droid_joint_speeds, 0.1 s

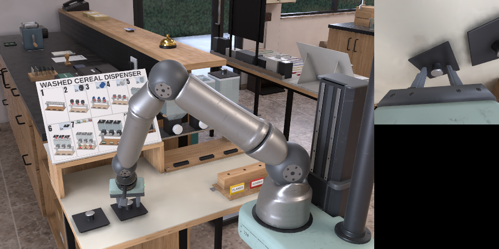R joints 28 49 -23 110 -23 16 92, 336 -430 31, -16 -39 -91, 93 -38 0, 50. Torso joints 484. Base. Camera 719 710 809, -44 -82 -38, -88 47 0

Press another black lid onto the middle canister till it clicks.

[-0.01, 0.02, -0.01, -0.01, 0.01, 0.00, 0.01, 0.54, 0.000, 0.000, 0.000, 0.00]
